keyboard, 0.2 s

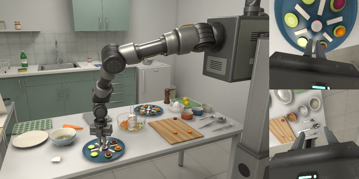R 590 293 1501, 0 100 0, 93 0 36, 60. L -179 611 975, 0 100 0, 99 0 -14, 12. Base. Camera 665, 0 29 96, 100 1 0

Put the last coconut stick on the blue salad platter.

L> f5 x3
